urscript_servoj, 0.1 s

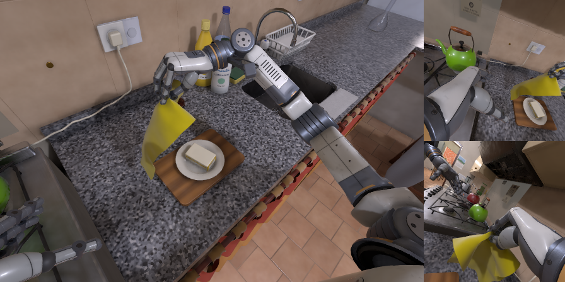R joints 81 34 -46 59 121 -71 -49, 566 -86 293, 14 59 -79, 29 74 61, 0, tips 13 38 124, 24 48 125, 3 49 126, -13 47 122, -28 49 109. L joints 34 50 14 132 73 -93 79, 416 189 289, 28 -75 -60, -93 -36 1, 96, tips 15 12 123, 21 -106 124, 4 -106 125, -13 -107 122, -28 -104 102. Torso joints 567. Camera 214 109 612, 44 -47 -77, -67 -74 7
servoj([1.4059, 0.5974, -0.8061, 1.0284, 2.1130, -1.2389, -0.8607]) # right
rq_move(255) # right
set_thumb([0.013, 0.038, 0.124]) # right
set_index([0.024, 0.048, 0.125]) # right
set_middle([0.003, 0.049, 0.126]) # right
set_ring([-0.013, 0.047, 0.122]) # right
set_little([-0.028, 0.049, 0.109]) # right
servoj([0.5991, 0.8745, 0.2359, 2.2961, 1.2746, -1.6200, 1.3859]) # left
rq_move(0) # left
set_thumb([0.015, 0.012, 0.123]) # left
set_index([0.021, -0.106, 0.124]) # left
set_middle([0.004, -0.106, 0.125]) # left
set_ring([-0.013, -0.107, 0.122]) # left
set_little([-0.028, -0.104, 0.102]) # left
set_torso([0.567])

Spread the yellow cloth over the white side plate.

servoj([1.3217, 0.6565, -0.7757, 1.0922, 2.1430, -1.2513, -0.8883]) # right
set_thumb([0.017, 0.060, 0.115]) # right
set_index([0.020, 0.036, 0.120]) # right
set_middle([0.004, 0.041, 0.122]) # right
set_ring([-0.013, 0.048, 0.121]) # right
